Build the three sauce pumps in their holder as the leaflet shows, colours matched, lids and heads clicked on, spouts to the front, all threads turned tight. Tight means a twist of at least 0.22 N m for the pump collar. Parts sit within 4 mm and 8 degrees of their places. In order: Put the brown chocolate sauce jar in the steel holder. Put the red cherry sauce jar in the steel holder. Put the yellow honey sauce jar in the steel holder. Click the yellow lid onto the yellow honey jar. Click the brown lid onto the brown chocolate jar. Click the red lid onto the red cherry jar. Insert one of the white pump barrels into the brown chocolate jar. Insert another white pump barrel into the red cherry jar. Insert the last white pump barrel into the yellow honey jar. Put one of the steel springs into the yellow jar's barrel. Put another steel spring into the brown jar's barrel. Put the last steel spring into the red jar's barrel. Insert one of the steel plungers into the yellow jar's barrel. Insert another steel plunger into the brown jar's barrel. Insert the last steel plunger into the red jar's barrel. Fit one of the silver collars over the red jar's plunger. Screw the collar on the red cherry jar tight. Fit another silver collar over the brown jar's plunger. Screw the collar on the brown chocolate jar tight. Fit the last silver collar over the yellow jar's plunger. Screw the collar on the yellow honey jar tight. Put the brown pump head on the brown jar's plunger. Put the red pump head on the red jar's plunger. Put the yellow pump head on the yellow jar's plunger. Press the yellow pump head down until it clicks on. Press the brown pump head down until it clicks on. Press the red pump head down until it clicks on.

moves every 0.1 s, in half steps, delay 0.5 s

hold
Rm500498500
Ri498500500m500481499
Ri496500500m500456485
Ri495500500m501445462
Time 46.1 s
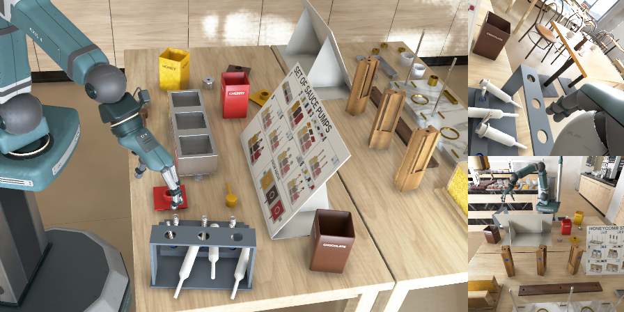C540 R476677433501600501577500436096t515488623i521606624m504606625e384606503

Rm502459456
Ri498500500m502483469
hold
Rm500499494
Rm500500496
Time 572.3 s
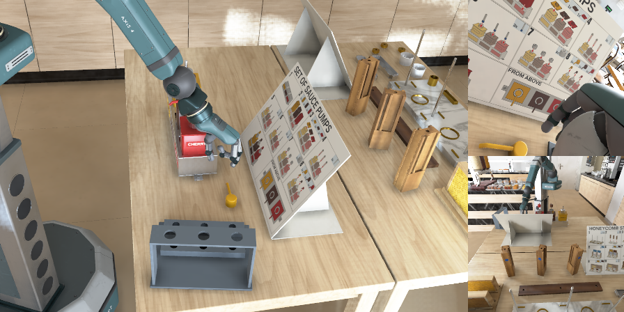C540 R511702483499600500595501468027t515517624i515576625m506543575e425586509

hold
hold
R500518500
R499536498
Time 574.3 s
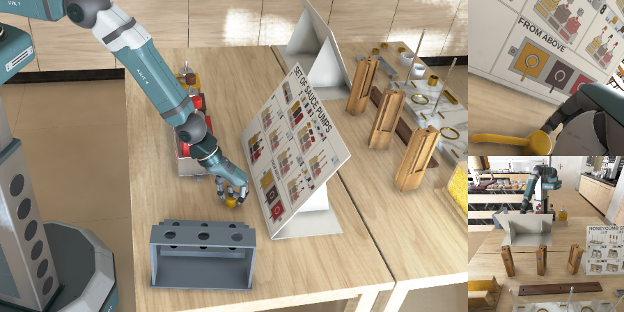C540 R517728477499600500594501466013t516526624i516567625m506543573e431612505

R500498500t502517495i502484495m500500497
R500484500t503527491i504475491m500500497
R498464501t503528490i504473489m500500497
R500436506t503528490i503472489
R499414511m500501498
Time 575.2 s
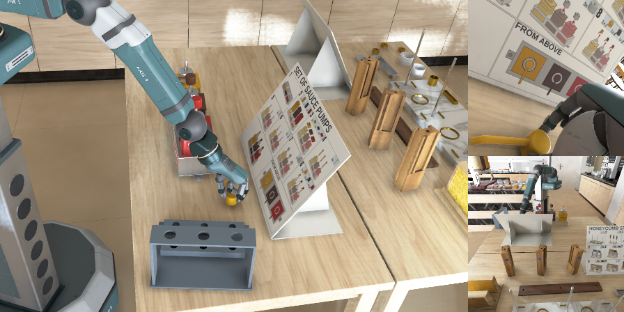C540 R517724477499600500594500466011t515528624i517566625m507543565e431609505

R497426586501488502500
R497442599501484502500
R495456609501482502500
R493466613501482502500
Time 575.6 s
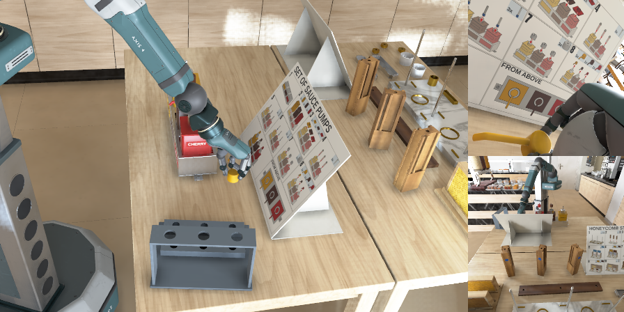C540 R517705482500600500595500468012t515528624i515566625m507544563e427593508

R487470615501482502500
R480470613501482502500
R472470613501482502500
R465470611501482502500
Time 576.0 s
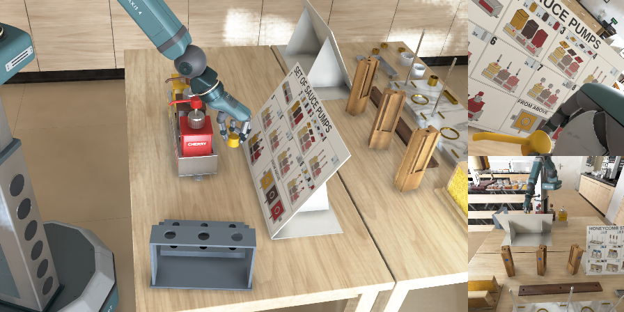C540 R516689498500600500597500477012t515528624i515566625m507544563e423579516

R457470607501484502500
R451470604501484502500
R443470600501482502500
R436472598501482502500
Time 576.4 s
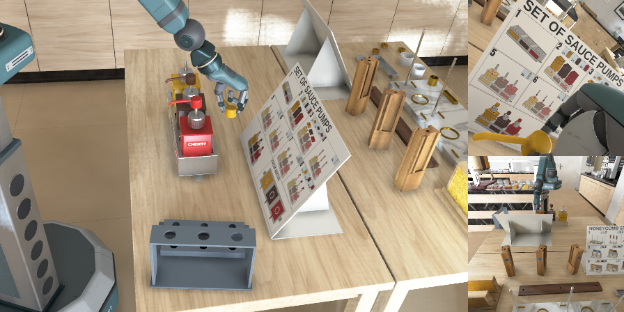C540 R514683521499600501599501489012t515528624i515566625m507544563e419571526

R431474595501482502500
R428476592501482502500
R429480589501482502500
R432488586501482502500
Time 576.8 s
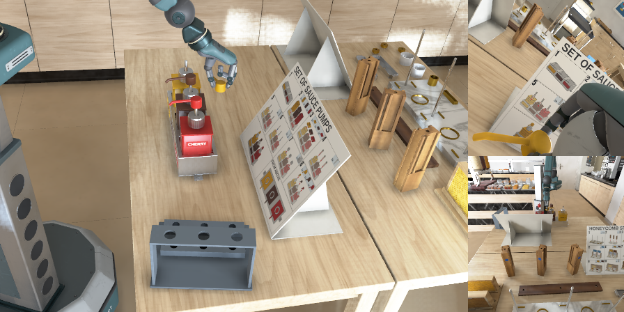C540 R505677542499600501600501502012t515528624i515566625m507544563e413563535

R446506569501486502500
R463518549501490502500
R482518525
R495506512
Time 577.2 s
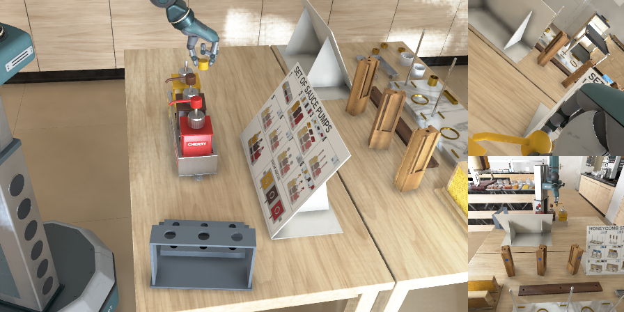C540 R492671561499600501599501515012t515528624i515566625m507544563e403555542

R498500504
hold
hold
R502508499502502499500
